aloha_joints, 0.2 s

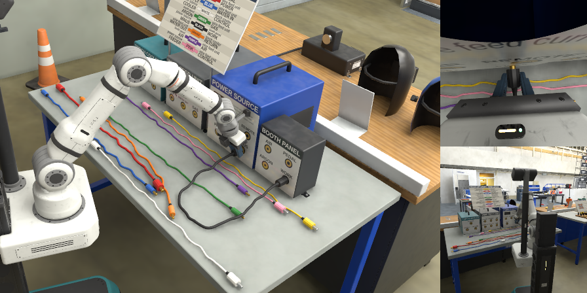R joints -2 34 95 13 29 -28, 704 52 65, 36 13 -92, 34 -94 0, 26. Torso joints 459. Base. Camera 35 -1289 1162, 33 74 -59, 93 -36 7
[-0.043, 0.599, 1.666, 0.227, 0.512, -0.483, 0.24, 0.459, 0.000, 0.000, 0.000]

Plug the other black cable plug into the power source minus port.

[-0.050, 0.637, 1.602, 0.223, 0.532, -0.479, 0.00, 0.459, 0.000, 0.000, 0.000]
